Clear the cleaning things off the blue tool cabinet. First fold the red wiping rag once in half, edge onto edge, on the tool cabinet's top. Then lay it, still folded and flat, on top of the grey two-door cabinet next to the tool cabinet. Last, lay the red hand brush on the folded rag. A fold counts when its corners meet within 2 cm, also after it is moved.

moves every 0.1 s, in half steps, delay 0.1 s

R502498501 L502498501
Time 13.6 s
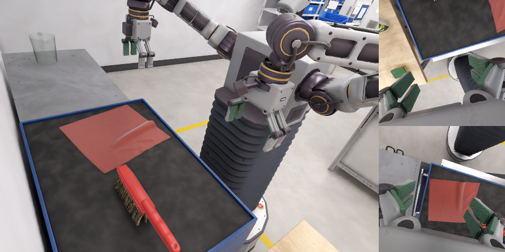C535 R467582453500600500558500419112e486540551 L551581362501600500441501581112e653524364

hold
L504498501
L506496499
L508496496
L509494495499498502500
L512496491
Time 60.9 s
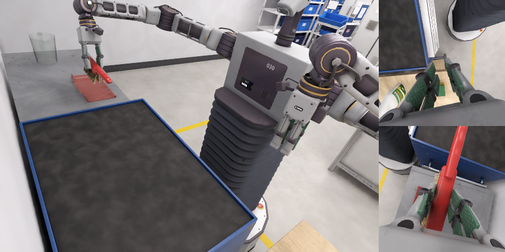C535 R412610497520591464419494442037e485568574 L576586364500600500568500573024e667569348

R459552585501502498500
R466568572
R475576554
R483574538502500501500
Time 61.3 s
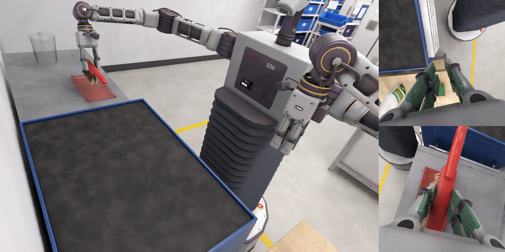C535 R404624513521591464418496442037e485573575 L576586365500600500568500573024e667569348

R494560518
R501544506
R504528501
R504514501
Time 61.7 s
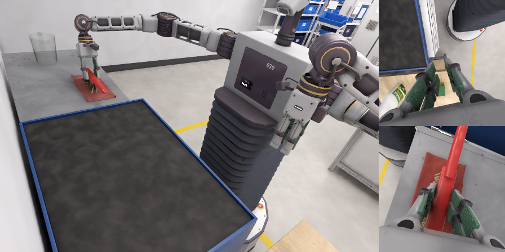C535 R403635515520591464418496442037e484576575 L576586365500600500568500573024e667569348

R503504500
hold
hold
hold
R503498500500500500527
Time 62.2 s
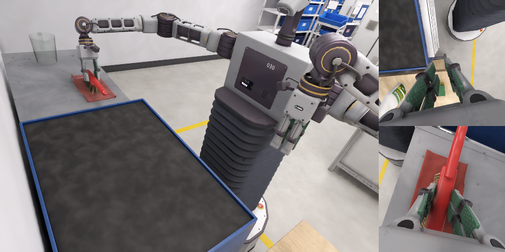C535 R403636515520591464418495442037e484577575 L576586365500600500568500573024e667569348

hold
hold
hold
hold
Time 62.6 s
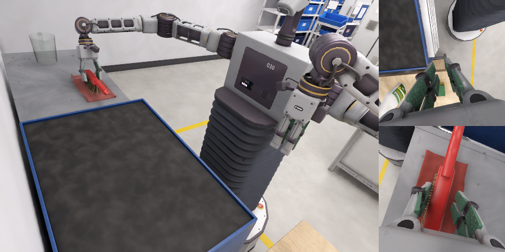C535 R403636515521591464418496442064e484577575 L576586364500600500568500573024e667569348

hold
R501482506
R495458513
R490432523
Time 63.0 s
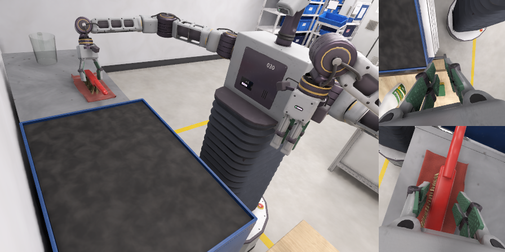C535 R402634516520591464418496442064e484576575 L576586364500600500568500573024e667569348

R488414531
R501406531e498472496
R524406524e514468518
R547416514e520482536
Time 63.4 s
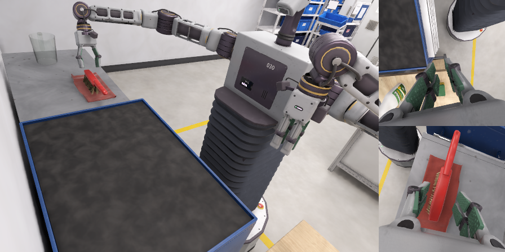C535 R401617522520591464418495442064e486570577 L576586365500600500568500573024e667569348

R562428508e528492545
R562440502e523498538
R553456501e521498529
R537468498e510498516
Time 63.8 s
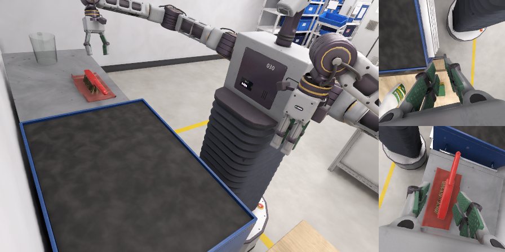C535 R412604524520591464418495442064e492570586 L576586365500600500568500573024e667569348

hold
hold
hold
hold
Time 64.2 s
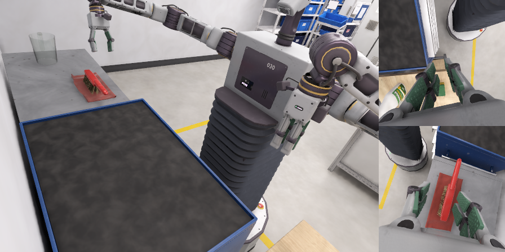C535 R415601523520591464418496442064e493570587 L576586364500600500568500573024e667569348

hold
hold
R505496497
R507496495
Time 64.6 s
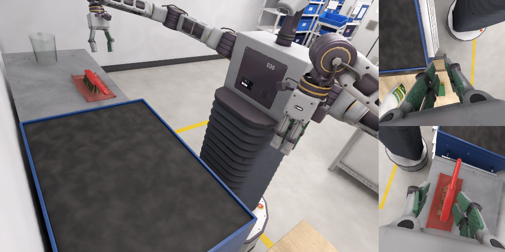C535 R415601523520591464418496442064e493570587 L576586365500600500568500573024e667569348

hold
hold
R503496500
hold
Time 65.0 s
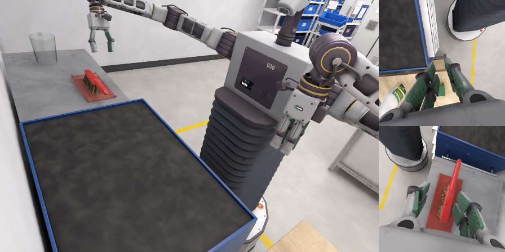C535 R416601523521591464418496442064e493570587 L576586365500600500568500573024e667569348

hold
hold
hold
hold
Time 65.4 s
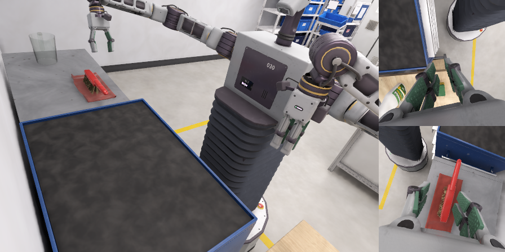C535 R416601523521591464418496442064e493570587 L576586365500600500568500573024e667569348

hold
hold
hold
hold
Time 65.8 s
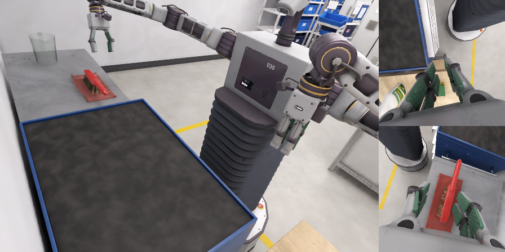C535 R416601523521591464419496442064e493570587 L576586365500600500568500573024e667569348

hold
hold
hold
hold
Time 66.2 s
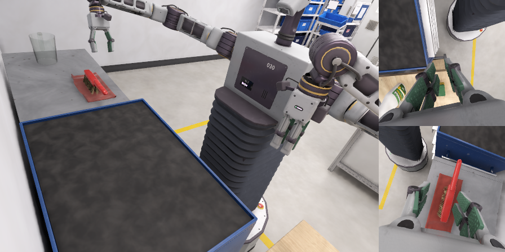C535 R416601523521591464419496442064e493570587 L576586365500600500568500573024e667569348

hold
hold
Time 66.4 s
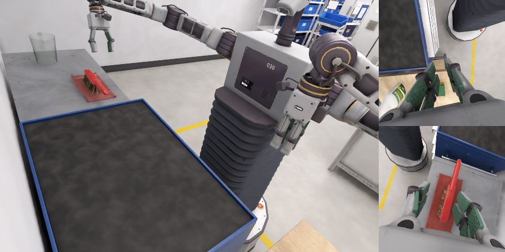C535 R416601523521591464419496442064e493570587 L576586365500600500568500573024e667569348

hold
hold
hold
hold
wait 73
done
